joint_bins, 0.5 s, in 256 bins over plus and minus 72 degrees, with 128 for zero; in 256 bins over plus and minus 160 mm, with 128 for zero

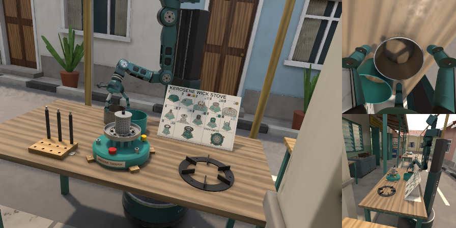R joints 28 -10 118 32 -83 128, 350 -76 102, 0 0 -100, -89 -46 0, 138, tips 0 -77 153, 67 39 153, -67 39 153. Torso joints 775. Base. Camera 997 1071 595, -65 -67 -36, -74 66 12

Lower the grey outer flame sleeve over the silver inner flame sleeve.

128 127 123 128 133 125 213 128 131 128 124 126 128 131 126 128 128 128 128 128
